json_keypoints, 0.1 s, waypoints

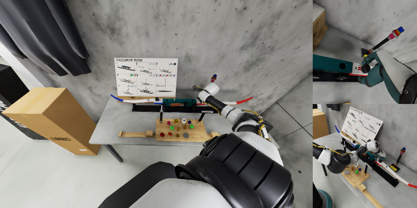R 357 -716 135, 0 0 -100, 53 -85 0, 43, tips 15 19 124, 24 74 126, 7 81 126, -10 40 66, -21 39 60. Base. Head -34 47. Camera 58 -52 756, 56 -38 -73, -57 -82 0
{"arm": {"points": [356.7, -715.5, 255.0, 339.7, -689.3, 134.9, 373.4, -742.8, 135.1], "thumb": [15.2, 19.3, 124.5], "index": [23.9, 74.0, 125.7], "middle": [7.5, 80.9, 126.5], "ring": [-9.9, 40.4, 66.1], "little": [-21.1, 39.2, 59.8]}, "base": [0.0, 0.0, 0.000], "head": [-0.601, 0.820]}

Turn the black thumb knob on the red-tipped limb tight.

{"arm": {"points": [341.2, -748.0, 255.0, 325.9, -722.4, 135.1, 355.9, -773.1, 134.9], "thumb": [14.7, 19.8, 124.5], "index": [23.5, 74.1, 125.7], "middle": [6.0, 72.8, 125.2], "ring": [-9.9, 40.4, 65.1], "little": [-21.1, 39.2, 59.2]}, "head": [-0.597, 0.820]}
